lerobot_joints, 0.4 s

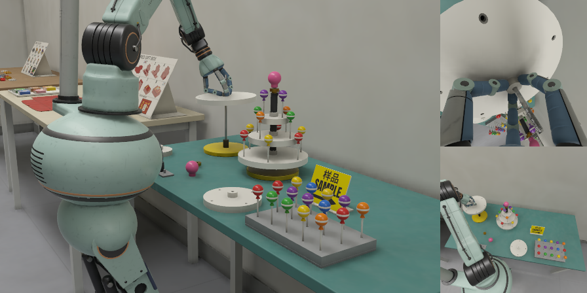R joints -41 46 81 138 -56 -66, 528 297 221, 34 -36 -87, 59 -64 50, 20, tips 0 -17 134, 18 7 144, -17 7 144. Torso joints 313. Base. Camera -503 -1315 499, 51 82 -24, 85 -53 0
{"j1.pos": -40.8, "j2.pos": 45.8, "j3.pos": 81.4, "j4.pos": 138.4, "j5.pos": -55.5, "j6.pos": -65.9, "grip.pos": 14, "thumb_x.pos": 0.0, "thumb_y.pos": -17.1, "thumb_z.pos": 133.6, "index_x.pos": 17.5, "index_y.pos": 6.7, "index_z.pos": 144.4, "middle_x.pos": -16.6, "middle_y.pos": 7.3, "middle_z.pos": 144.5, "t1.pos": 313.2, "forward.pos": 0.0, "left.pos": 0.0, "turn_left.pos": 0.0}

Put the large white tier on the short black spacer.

{"j1.pos": -40.6, "j2.pos": 51.3, "j3.pos": 81.5, "j4.pos": 135.5, "j5.pos": -51.2, "j6.pos": -61.4, "grip.pos": 4, "thumb_x.pos": 0.0, "thumb_y.pos": -14.5, "thumb_z.pos": 132.8, "index_x.pos": 0.9, "index_y.pos": 0.8, "index_z.pos": 135.7, "middle_x.pos": 0.2, "middle_y.pos": 0.9, "middle_z.pos": 135.1, "t1.pos": 313.3, "forward.pos": 0.0, "left.pos": 0.0, "turn_left.pos": 0.0}
